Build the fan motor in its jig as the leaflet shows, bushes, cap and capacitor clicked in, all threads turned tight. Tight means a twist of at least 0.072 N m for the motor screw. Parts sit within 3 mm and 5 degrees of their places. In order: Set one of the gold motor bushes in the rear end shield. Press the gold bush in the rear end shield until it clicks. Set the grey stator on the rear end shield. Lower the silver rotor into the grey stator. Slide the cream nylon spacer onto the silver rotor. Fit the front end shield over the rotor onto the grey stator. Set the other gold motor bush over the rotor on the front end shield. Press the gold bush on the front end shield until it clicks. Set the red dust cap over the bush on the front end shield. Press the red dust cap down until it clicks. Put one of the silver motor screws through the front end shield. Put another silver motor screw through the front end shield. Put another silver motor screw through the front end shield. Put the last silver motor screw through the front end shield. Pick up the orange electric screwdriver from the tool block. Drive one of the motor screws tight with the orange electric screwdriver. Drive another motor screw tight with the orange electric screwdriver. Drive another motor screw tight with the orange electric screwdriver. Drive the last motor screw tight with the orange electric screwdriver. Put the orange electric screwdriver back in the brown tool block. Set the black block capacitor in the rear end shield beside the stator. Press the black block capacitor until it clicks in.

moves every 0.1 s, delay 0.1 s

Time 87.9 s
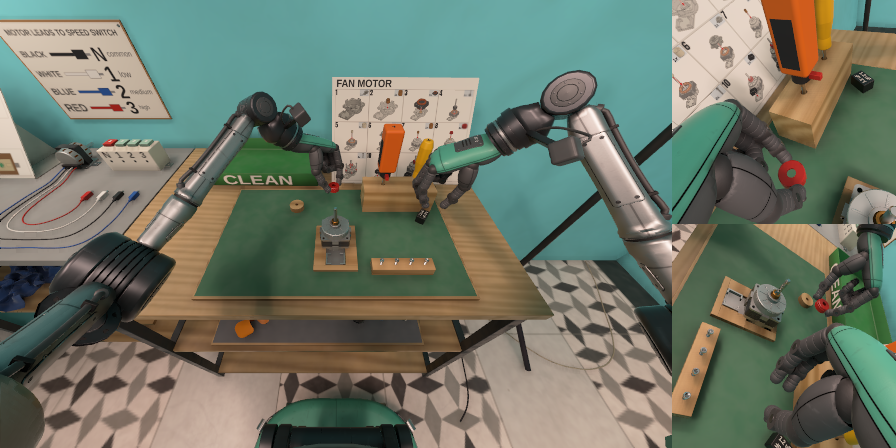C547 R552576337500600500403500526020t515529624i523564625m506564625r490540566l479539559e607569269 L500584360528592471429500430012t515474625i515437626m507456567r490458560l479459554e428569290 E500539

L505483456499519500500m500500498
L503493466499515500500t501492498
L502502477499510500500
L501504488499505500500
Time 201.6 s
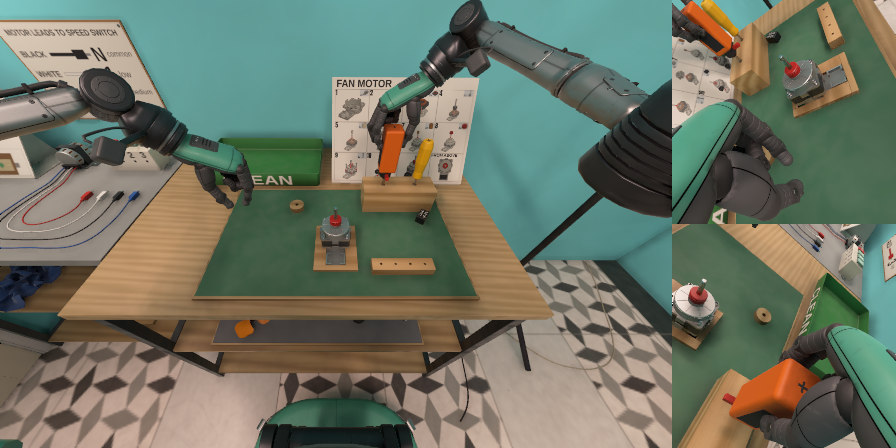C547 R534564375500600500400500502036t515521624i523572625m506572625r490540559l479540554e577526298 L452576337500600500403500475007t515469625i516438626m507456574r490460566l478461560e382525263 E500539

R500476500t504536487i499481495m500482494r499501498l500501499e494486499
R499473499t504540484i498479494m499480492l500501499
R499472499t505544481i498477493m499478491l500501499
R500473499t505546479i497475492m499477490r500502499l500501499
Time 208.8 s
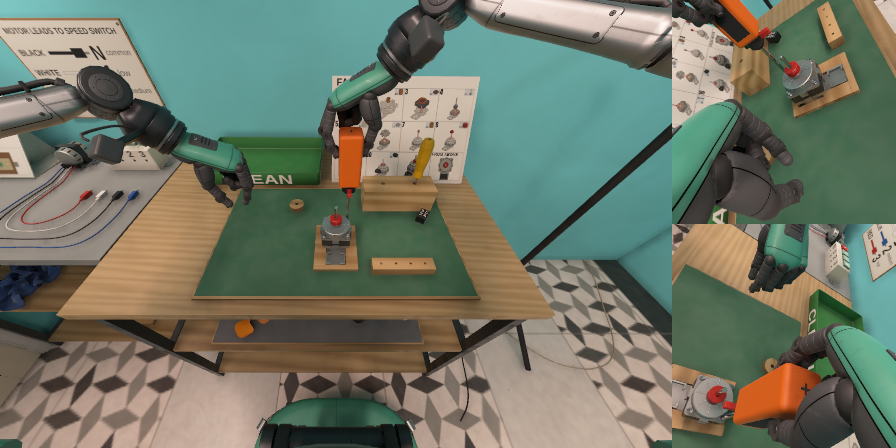C547 R508553346501600499403501523035t509521623i523569625m507573625r490543556l478542551e593515289 L452576336500600500403500475007t515469625i516438626m507456574r490460566l478461560e382525263 E500539

R500494500501489501500
R499494499500489500500t518548477i497477492
R499494499500489500500
R499494499500488500500m499476490
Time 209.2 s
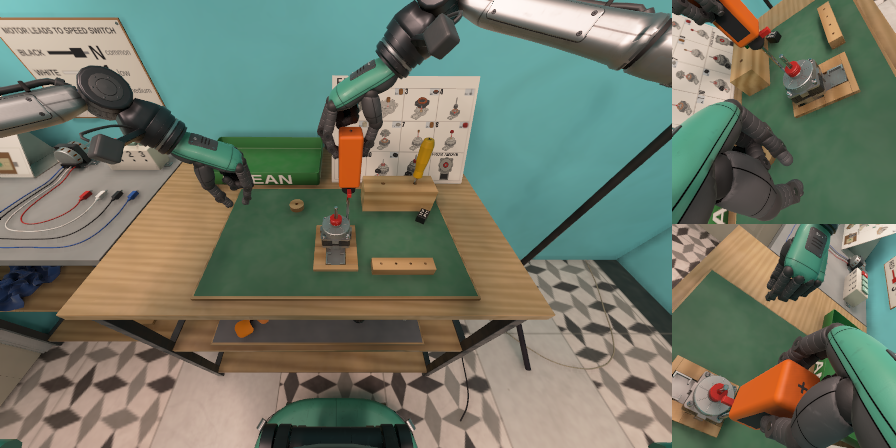C547 R508553346500600499400501507035t515521624i523570625m506572625r490543556l478542551e590517291 L452576336500600500403500475007t515469625i516438626m507456574r490460566l478461560e382525263 E500539

R500494499500488500500
R500494499500488500500
R500494499500491500500t507547478i498475491m499479490
R500493498
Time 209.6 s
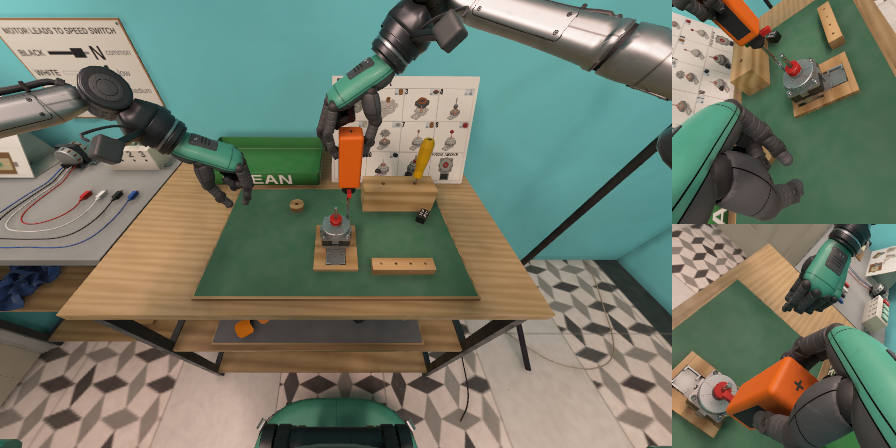C547 R508553346501600499401501485035t523521624i522572625m505569625r490543556l478542551e586519293 L452576336500600500403500475007t515469625i516438626m507456574r490460566l478461560e382525263 E500539

R500493498t503546478
hold
Rt502546479
hold
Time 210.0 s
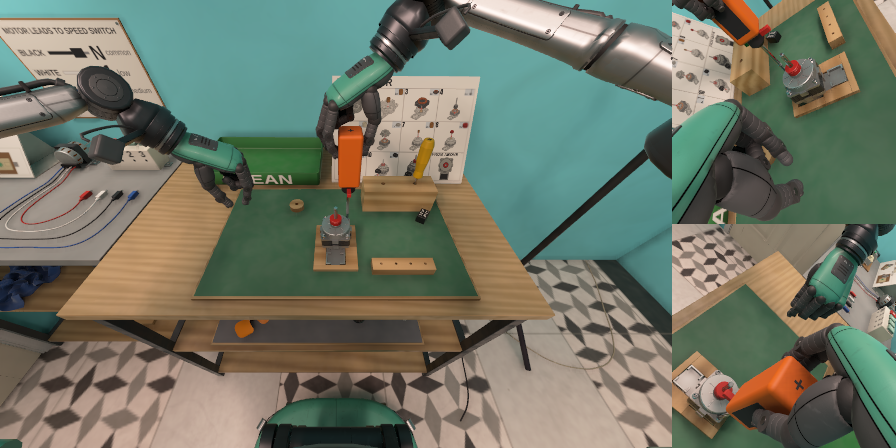C547 R507552346501600499402501481034t524521624i521572625m504569625r490543556l478542551e585519294 L452576336500600500403500475007t515469625i516438626m507456574r490460566l478461560e382525263 E500539

Rt501546479
hold
R500498499t500546479
R500501499
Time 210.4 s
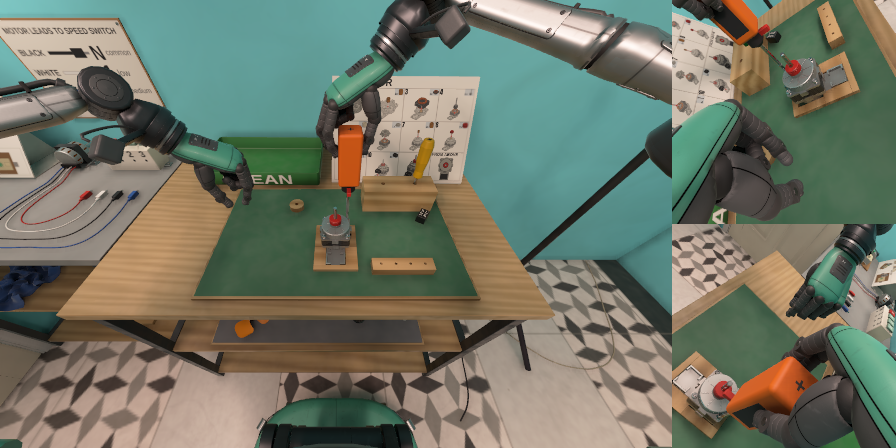C547 R507552346501600499402501481034t523521624i521572625m504569625r490543556l478542551e585519294 L452576336500600500403500475007t515469625i516438626m507456574r490460566l478461560e382525263 E500539

R500500499500504500500t499546479e504497497
R501497498500507500500e506493496
R501497499500509500500
R501500499500510500500t498546479
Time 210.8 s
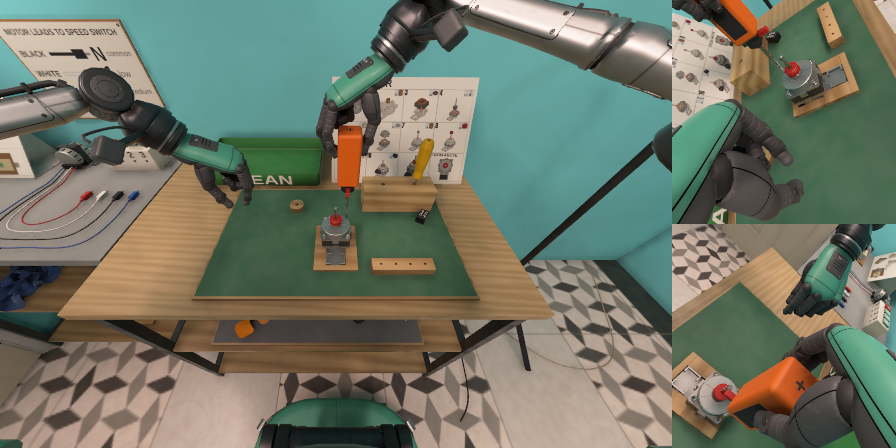C547 R507552347501600500401501486034t522521624i521572625m503569625r490543556l478542551e586518293 L452576337500600500403500475007t515469625i516438626m507456574r490460566l478461560e382525263 E500539

R500500500500510500500
R500499499500509500500t497546479
R500498499500509500500
R500498499500510500500
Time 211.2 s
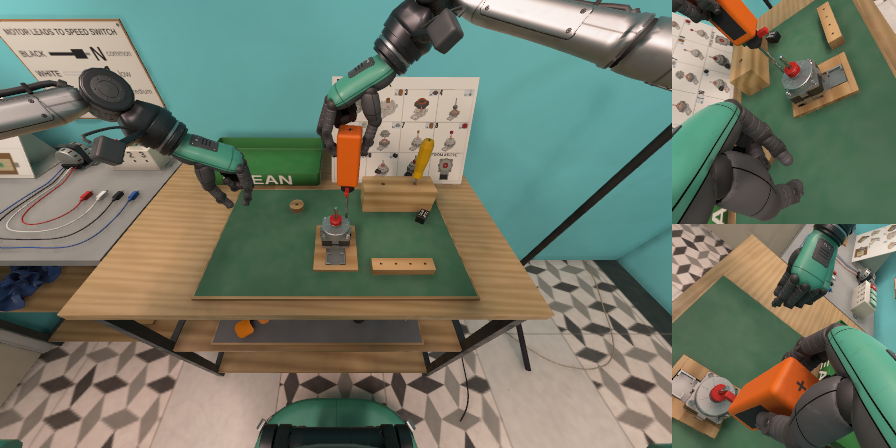C547 R507552347501600499400501498035t520521624i521572625m503570625r490543556l478542551e589517292 L452576337500600500403500475007t515469625i516438626m507456574r490460566l478461560e382525263 E500539

R500499499500510500500
R501499499500510500500t501545480m502477490
R500499499500509500500
R500498500501509500500
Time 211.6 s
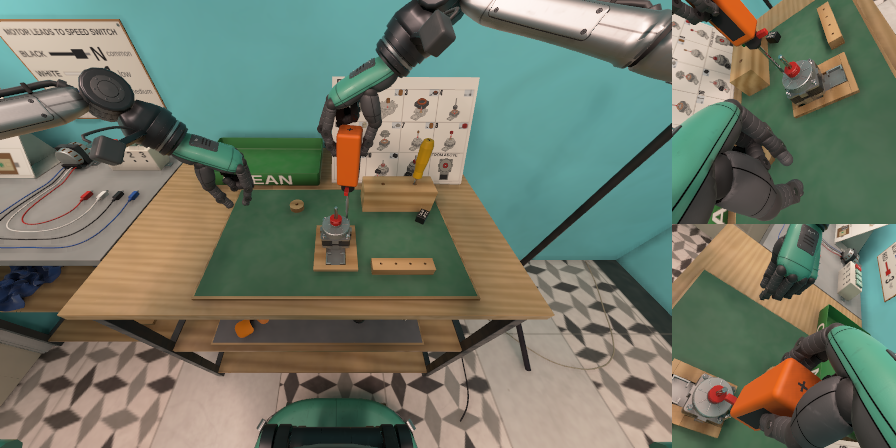C547 R508552346501600499401501512035t516521624i521572625m503571625r490543556l478542551e592516290 L452576337500600500403500475007t515469625i516438626m507456574r490460566l478461560e382525263 E500539

R500498500500509500500t502546480i500476492
R500498499500510500500
R500499499500510500500e504493495
R500498499501509500500
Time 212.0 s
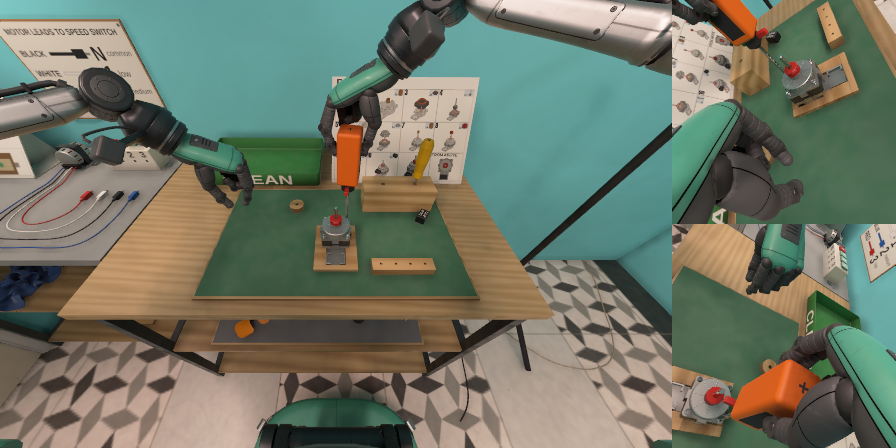C547 R508552346500600499404501527035t512521624i523571625m506572625r490543556l478542551e594515288 L452576337500600500403500475007t515469625i516438626m507456574r490460566l478461560e382525263 E500539

R501497499
R500495499500502500500t508546480i497478493m499475489
hold
hold
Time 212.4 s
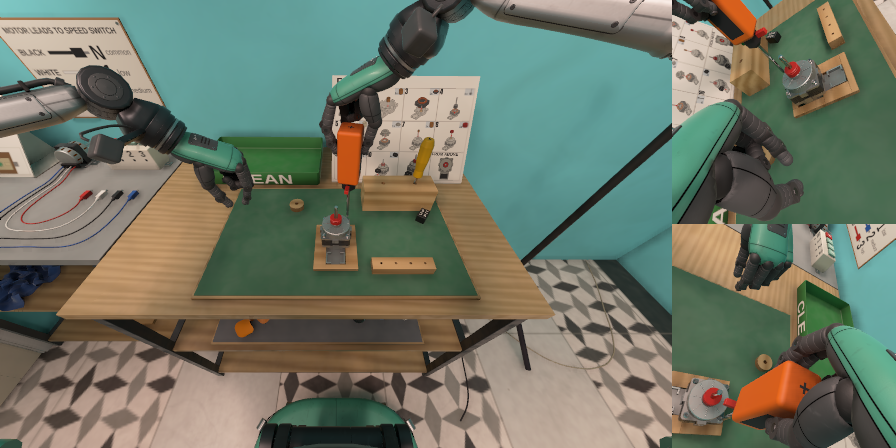C547 R508551346500600500406500534035t510521624i524570625m506572625r490543556l478542551e595513287 L452576336500600500403500475007t515469625i516438626m507456574r490460566l478461560e382525263 E500539

Rt509546479
hold
hold
R493491503
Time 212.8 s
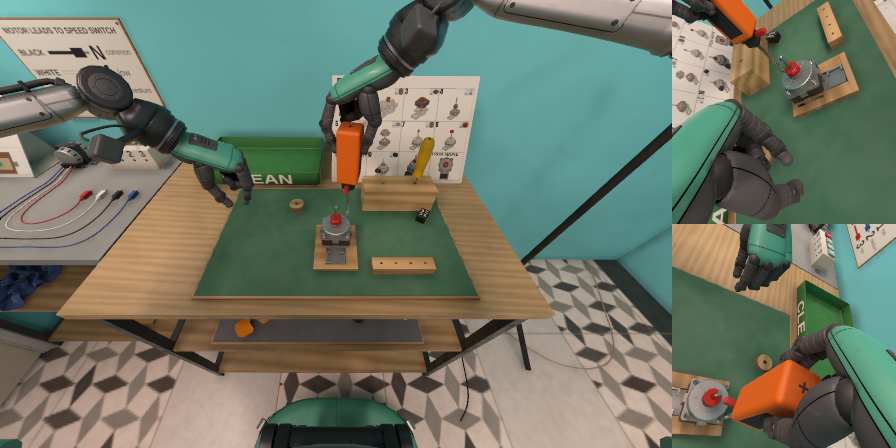C547 R508551346500600499406501535035t512521624i523571625m506572625r490543556l478542551e595512287 L452576336500600500403500475007t515469625i516438626m507456574r490460566l478461560e382525263 E500539

R485485506499500500500
R474486504
R469495500e478494509
R474503496500500501500t509546479i498477492e485496506
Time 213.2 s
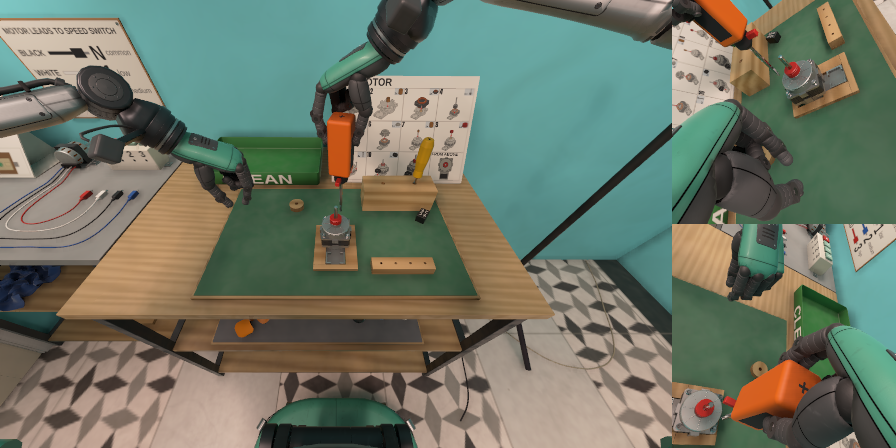C547 R502547348500600498406501535035t512521624i523571625m506572625r490543556l478542551e589511290 L452576336500600500403500475007t515469625i516438626m507456574r490460566l478461560e382525263 E500539

R486506496e492499504
R495505497e498500501
R499501499500500500500
R500499500
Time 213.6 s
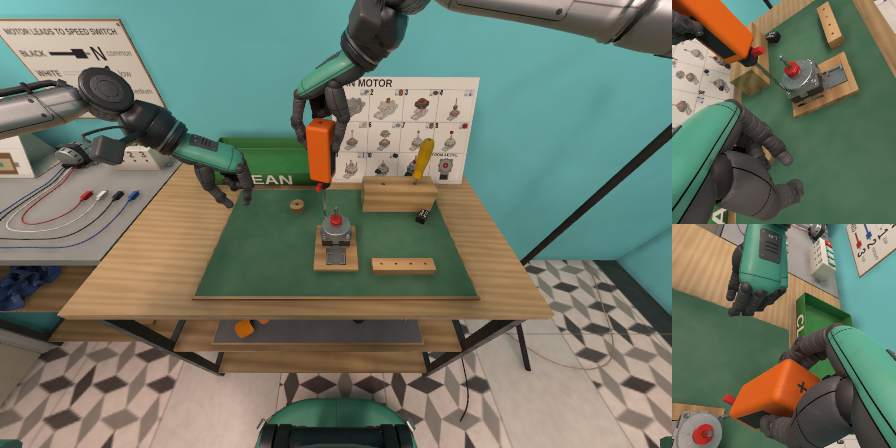C547 R495550347500600498406500534035t516521624i523571625m506571625r490543556l478542551e585510292 L452576337500600500403500475007t515469625i516438626m507456574r490460566l478461560e382525263 E500539

hold
hold
R501499499
R501500500
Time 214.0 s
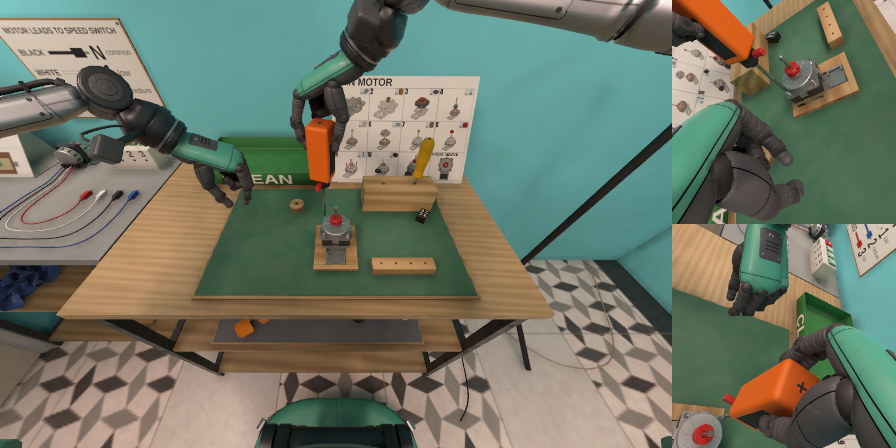C547 R495550347500600498406501534035t516521624i523571625m506571625r490543556l478542551e585510291 L452576336500600500403500475007t515469625i516438626m507456574r490460566l478461560e382525263 E500539

R501501500
R500501501
R500501500
R500501500
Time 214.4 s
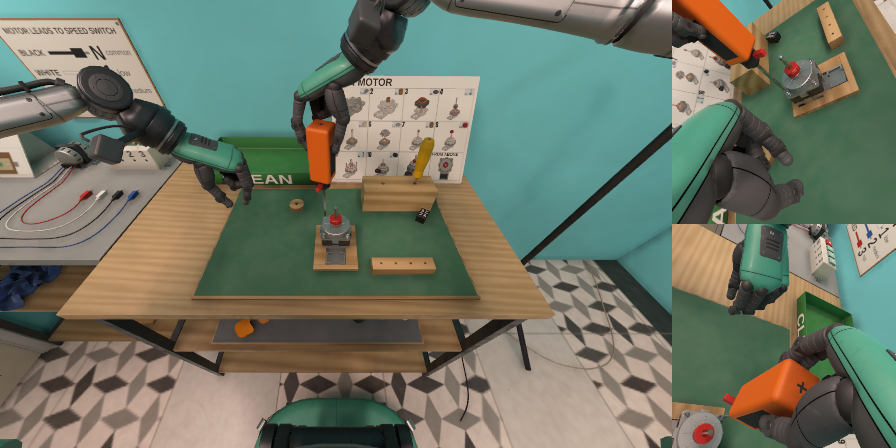C547 R495550347500600498406500534035t516521624i523571625m506571625r490543556l478542551e585511291 L452576336500600500403500475007t515469625i516438626m507456574r490460566l478461560e382525263 E500539

R500502499
R500503499
R500505499
R500507499t504547479m500477490
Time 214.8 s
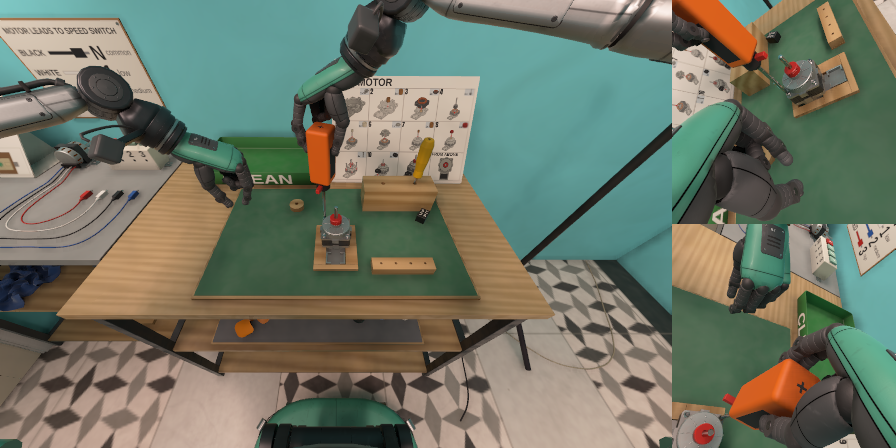C547 R495552347500600498406500534035t516521624i523571625m506571625r490543556l478542551e585511292 L452576336500600500403500475007t515469625i516438626m507456574r490460566l478461560e382525263 E500539

R500510499
R501513500
R501513500
hold
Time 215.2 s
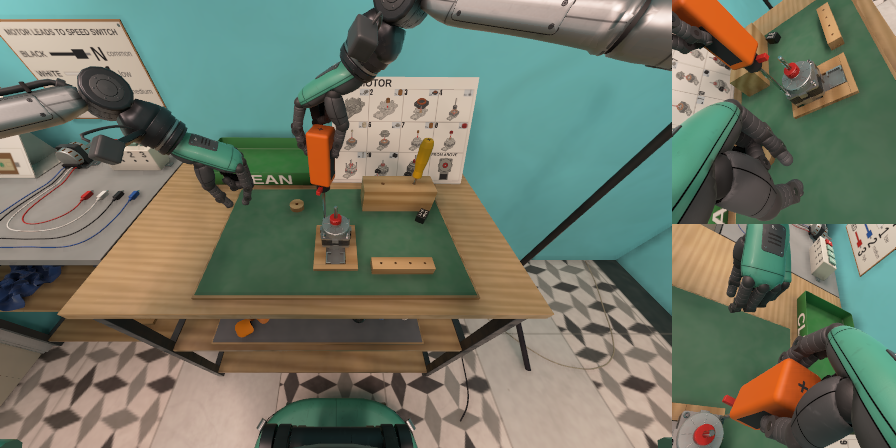C547 R495553348499600499406500535035t515521624i523570625m507571625r490543556l478542551e585512293 L452576337500600500403500475007t515469625i516438626m507456574r490460566l478461560e382525264 E500539

R500513501
hold
hold
hold
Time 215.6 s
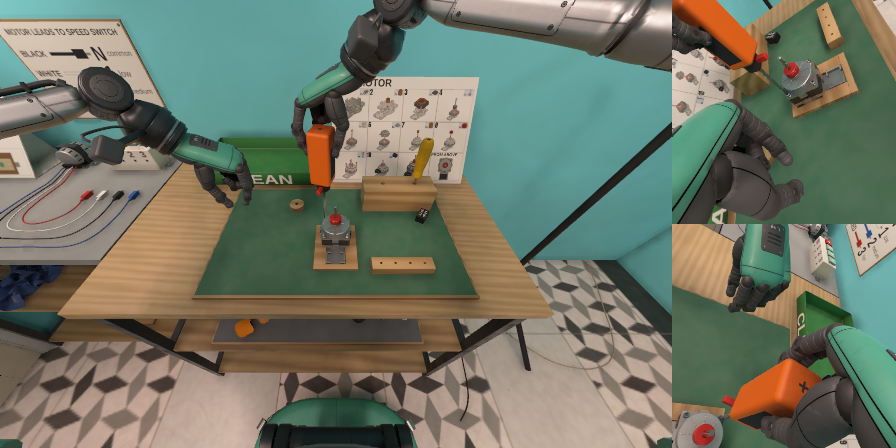C547 R495553348499600499406500535035t514521624i523570625m507571625r490543556l478542551e585512293 L452576337500600500403500475007t515469625i516438626m507456574r490460566l478461560e382525264 E500539

hold
hold
hold
hold
